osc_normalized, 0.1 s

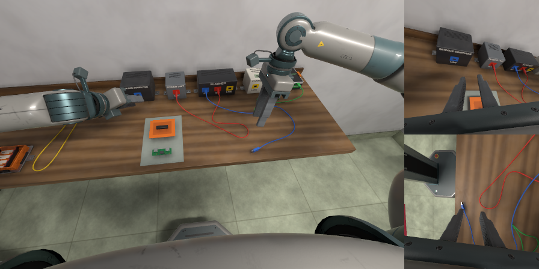R 480 -238 131, -17 9 -98, 98 -9 -18, 42. L 614 197 122, 71 -30 -63, 1 -90 44, 30. Base. Camera 127 -6 567, 57 -6 -82, -10 -100 0

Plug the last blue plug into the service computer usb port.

[-0.068, 0.000, -0.083, -0.012, -0.055, 0.129, 0.35, -0.011, 0.048, 0.002, -0.022, -0.002, 0.001, 0.54, 0.000, 0.000, 0.000]
